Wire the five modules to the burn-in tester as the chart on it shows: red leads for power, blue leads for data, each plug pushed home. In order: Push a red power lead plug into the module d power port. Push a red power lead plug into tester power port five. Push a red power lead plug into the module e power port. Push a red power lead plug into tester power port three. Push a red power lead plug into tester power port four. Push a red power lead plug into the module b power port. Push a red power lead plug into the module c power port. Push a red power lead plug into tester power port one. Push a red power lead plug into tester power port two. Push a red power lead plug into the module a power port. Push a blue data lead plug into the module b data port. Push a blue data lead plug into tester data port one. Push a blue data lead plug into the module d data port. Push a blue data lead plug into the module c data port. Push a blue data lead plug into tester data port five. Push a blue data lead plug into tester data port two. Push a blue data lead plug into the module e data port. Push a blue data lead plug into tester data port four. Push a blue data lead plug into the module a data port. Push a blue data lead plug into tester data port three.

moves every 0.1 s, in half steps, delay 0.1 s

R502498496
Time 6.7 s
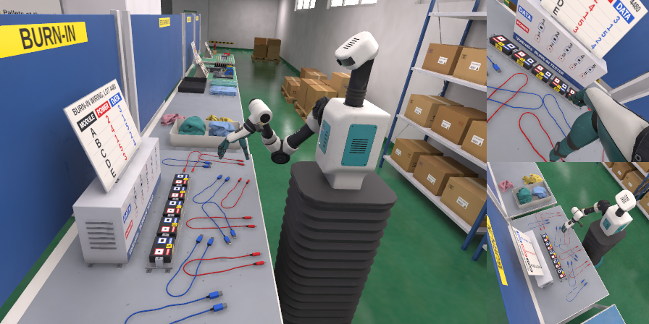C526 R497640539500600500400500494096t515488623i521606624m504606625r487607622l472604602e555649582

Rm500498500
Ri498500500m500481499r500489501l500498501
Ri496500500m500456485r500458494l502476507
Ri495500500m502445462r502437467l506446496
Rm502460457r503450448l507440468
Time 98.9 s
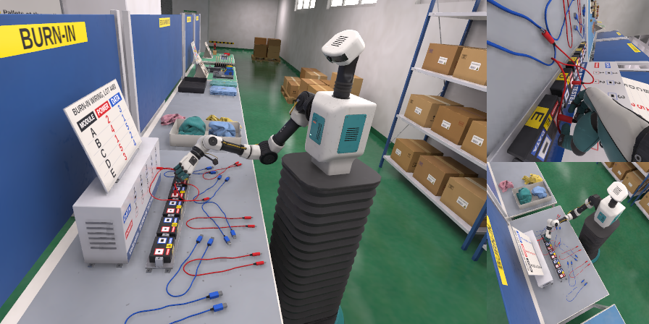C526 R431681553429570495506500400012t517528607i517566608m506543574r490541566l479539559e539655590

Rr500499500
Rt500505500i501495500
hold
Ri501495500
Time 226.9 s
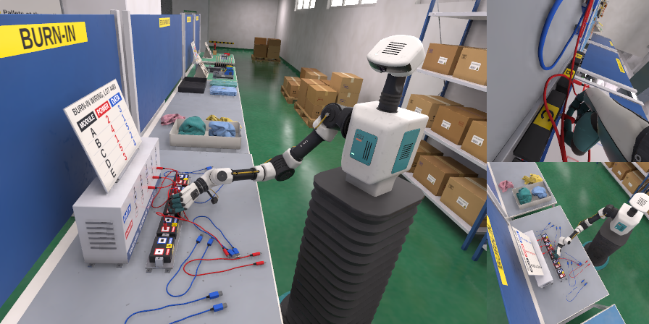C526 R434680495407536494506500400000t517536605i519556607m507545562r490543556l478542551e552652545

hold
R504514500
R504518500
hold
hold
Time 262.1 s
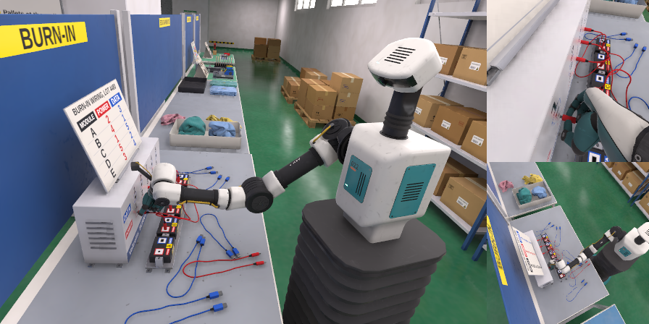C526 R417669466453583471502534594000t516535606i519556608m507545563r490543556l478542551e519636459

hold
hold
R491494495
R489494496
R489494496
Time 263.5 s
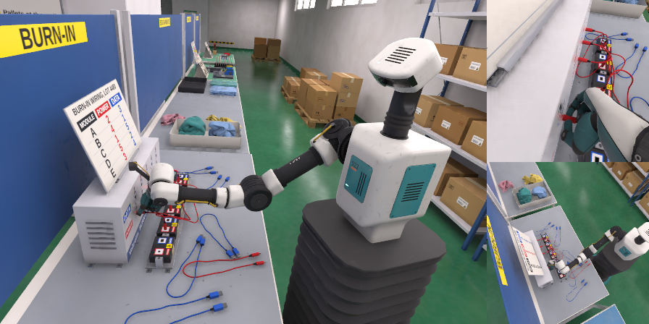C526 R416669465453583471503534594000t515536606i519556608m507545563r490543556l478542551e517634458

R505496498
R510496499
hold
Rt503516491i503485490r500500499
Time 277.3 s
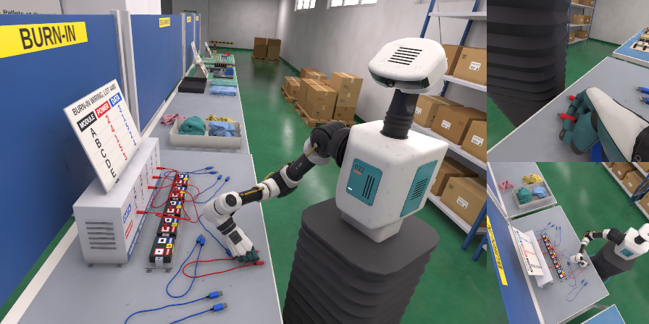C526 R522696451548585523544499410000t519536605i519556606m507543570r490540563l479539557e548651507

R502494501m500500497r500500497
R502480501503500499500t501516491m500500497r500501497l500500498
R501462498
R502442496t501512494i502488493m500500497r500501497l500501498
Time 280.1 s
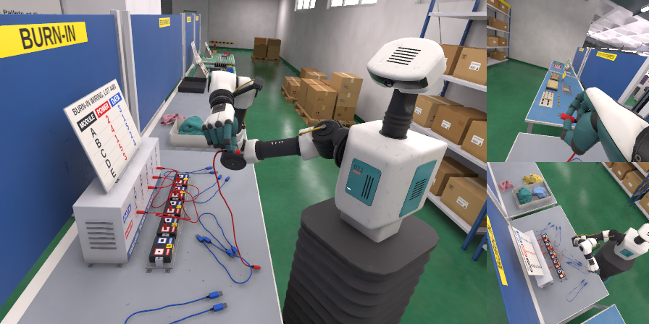C526 R497575408528586457475464410000t517536606i519556607m507545562r489543556l478542551e499613490

R504468497489518503500t503511494i502489494m500501500r500501499
R508484502494512503500t502508496i501493496l500500499
hold
hold
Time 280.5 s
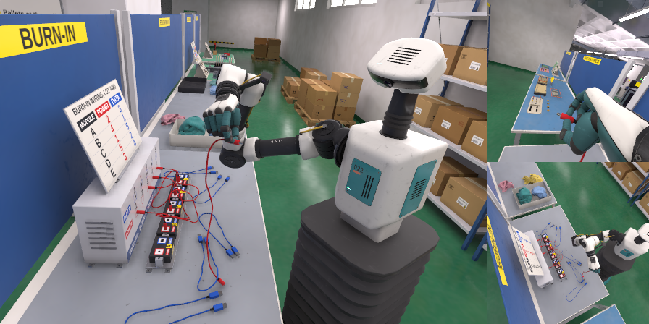C526 R496570407520584449466457416000t518536606i518557608m507546562r490543555l478542550e498611491

Rl501500501
hold
hold
hold
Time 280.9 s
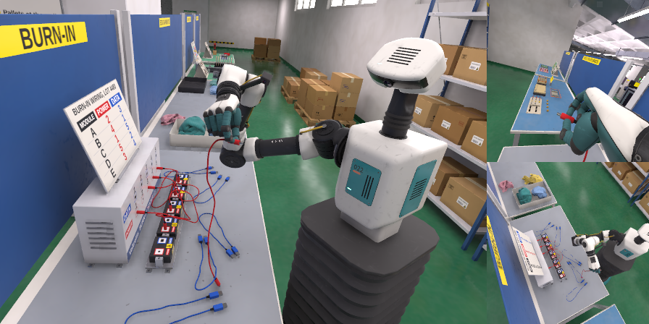C526 R496570407520584449466457416000t518536606i518557608m507546562r490543555l478542551e498611491

R504496497
R506494497
hold
hold
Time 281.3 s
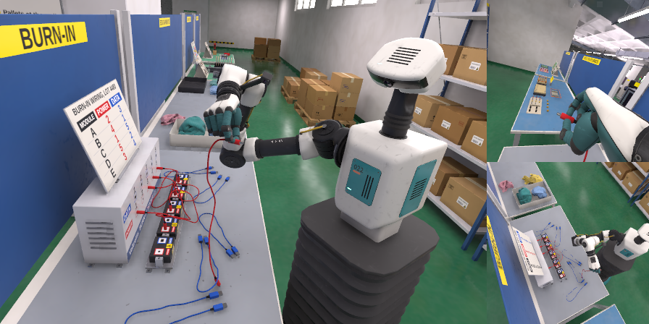C526 R497570407520584449466457416000t518536606i518557608m507546562r490543555l478542551e498611490

hold
hold
hold
hold
hold
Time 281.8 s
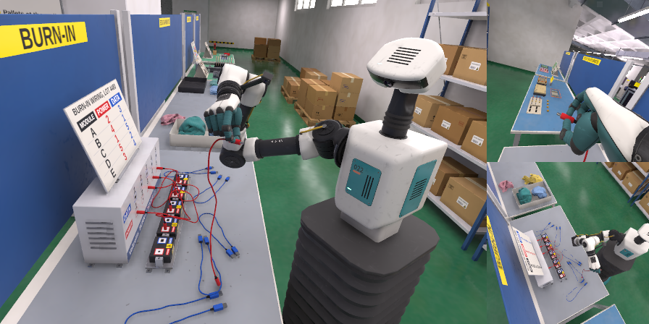C526 R497570407520584449466457416000t518536606i518557608m507546562r490543555l478542551e498611490

hold
hold
R494504499503504499500
R484514500504510497500
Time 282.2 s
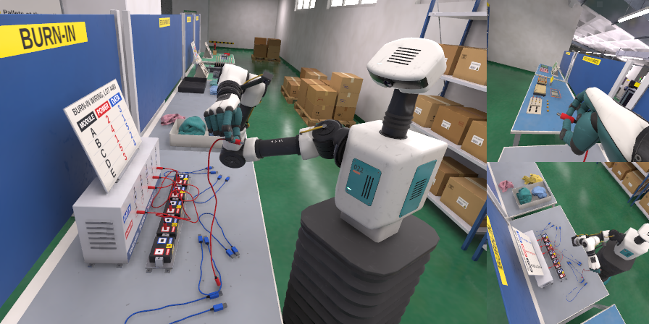C526 R496570407520584449466458416000t518536606i518557608m507546562r490543555l478542551e498611490

R469526506507520492500
R458538511510530490500
R447548517514538487500
R438556521515544485500i502491496
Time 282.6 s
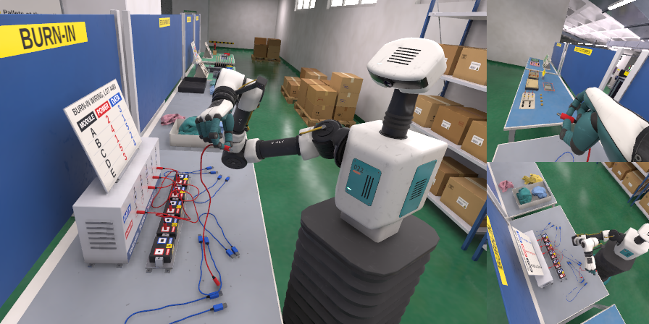C526 R489576409517585451452464420000t518536606i518557608m507546562r490543555l478542551e500613492

R435560528513548484500t501511494i502489494
R436560533513550484500t502512493i503488493
R440558538512550486500t502514492i503486492
R442554539510552485500t502516491i503485491
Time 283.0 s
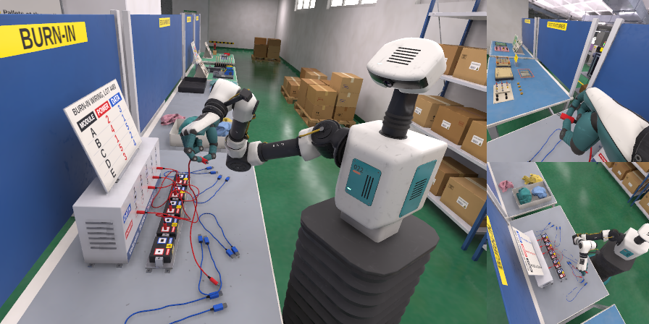C526 R475590416511588454422479441000t519536606i518556608m507546562r490543555l478542551e504619497

R444554545509552484500t502517490i504484490
R445554547506552485500i504484489
R447554551506554485500t502515491i503485490
R451550553505554487500t502516491
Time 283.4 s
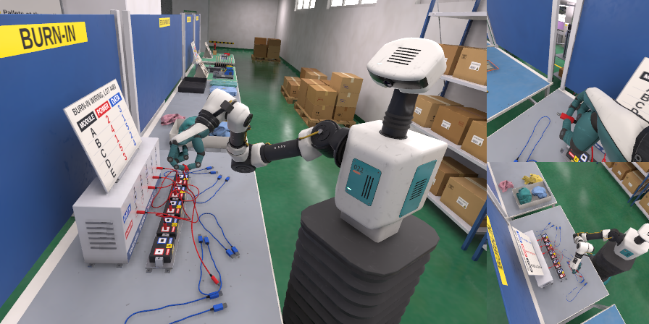C526 R464600425505589455406489467000t519536606i519556608m507546562r490543555l478542551e508622500

R452550554505554487500t502517490i504484489
R453550556504554489500
R455552557501556489500
R458552561500556491500
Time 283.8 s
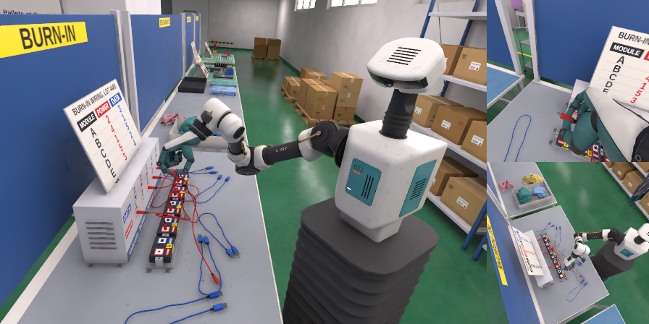C526 R454610436497590457400498503000t519536606i519556608m507546562r490543555l478542551e511626502

R459550562499556493500
R461550563499556493500
R464552562498556495500
R465554563500556496500
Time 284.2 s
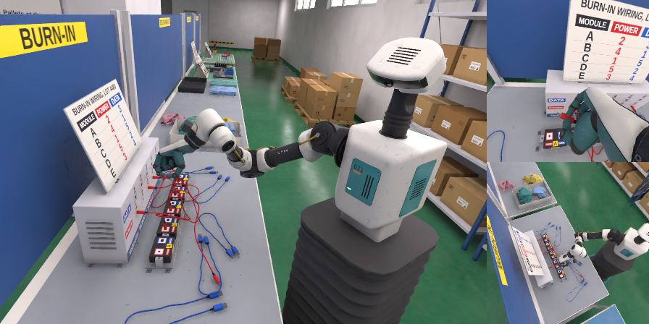C526 R445621449486590459408504540000t519536606i519556608m507546562r490543555l478542551e515630504

R466554566499554497500
R469556565500554500500
R471558566500554500500t501515491i503485490
R474562564499554502500t502516491
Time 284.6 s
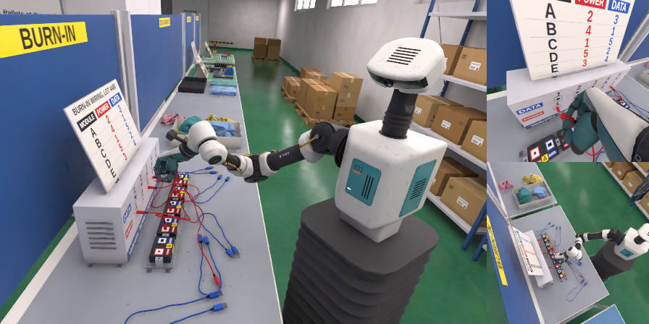C526 R437634464472590467432506573000t519536606i519556608m507546562r490543555l478542551e520636502

R475564562501552503500t502517490i504484489
R475568562503552504500
R476572557504550505500
R476576553503548506500
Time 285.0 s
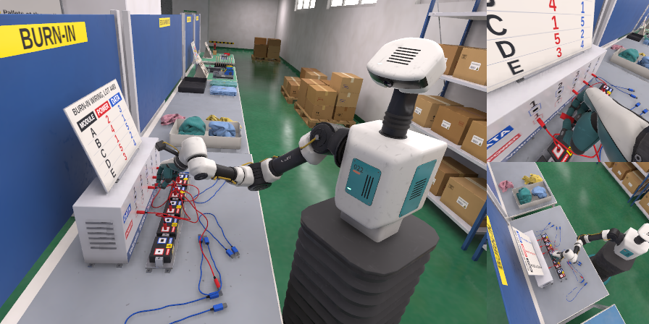C526 R431648477460589479462504592000t519536606i519556608m507546562r490543555l478542551e523642497

R477580547503544506500
R475580541503540506500
R477572530503532506500
R479558518504524505500
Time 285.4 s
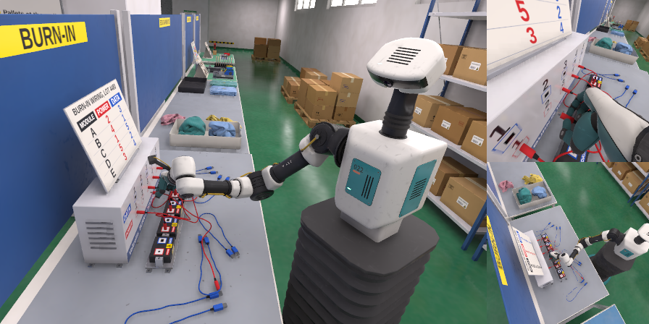C526 R426662486454588492486502599000t519536606i519556608m507546562r490543555l478542551e524646491

R480536507503514504500
R481518501
R489504499t501513493i503487492
Rt501508496i502491495
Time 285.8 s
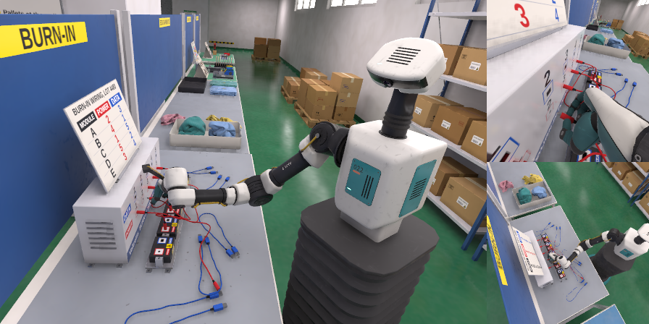C526 R422669488452587497494500600000t519536606i519556608m507546562r490543555l478542551e522647484

Rt501507496i502492495
hold
Rt500508496
hold
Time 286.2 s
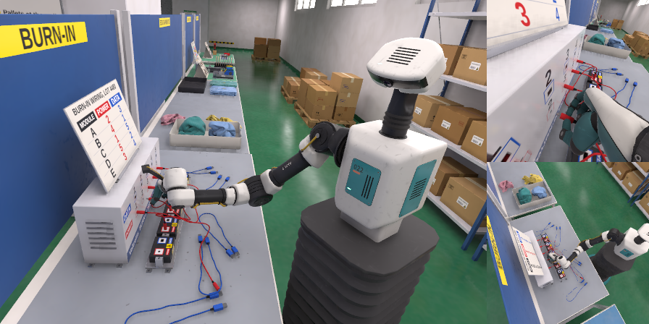C526 R422669488451587497494500600001t519535606i519556608m507546562r490543555l478542551e522647484

hold
hold
hold
R502496501
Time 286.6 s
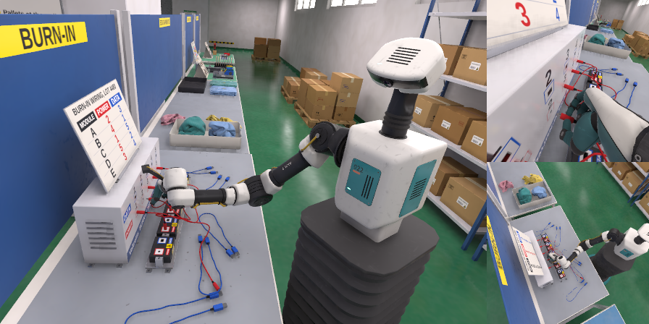C526 R422669487451587497494500600001t518535606i519556608m507546562r490543555l478542551e522647484

R501494503500502500500
hold
hold
hold
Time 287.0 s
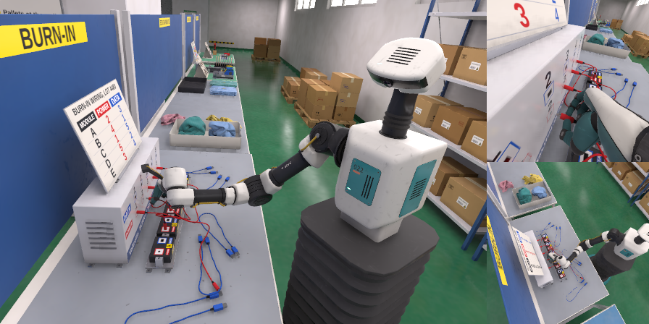C526 R421669488451587497495501600001t518535606i519556608m507546562r490543555l478542551e522647484

R495496497501502489500
R489496499502502480500
R490496497
R498498499
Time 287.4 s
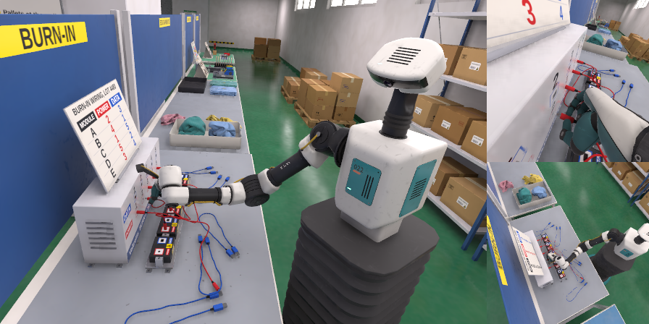C526 R420669488458591498496500600001t518535606i519556608m507546562r490543555l478542551e519645481

R503498499501500498500
hold
hold
hold
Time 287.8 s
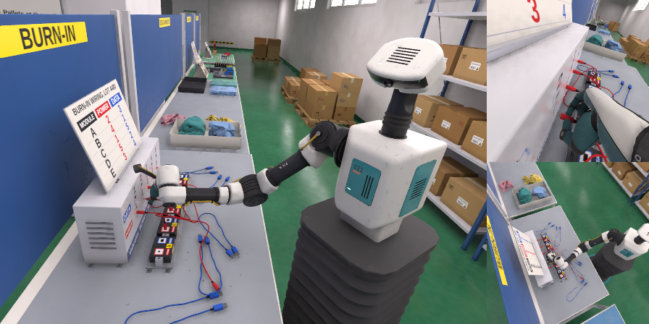C526 R420669488460592498496500600001t518535606i519556608m507546562r490543555l478542551e517644479

hold
R500496500500502500500
R496494498
R494494499500502500500
R494496499
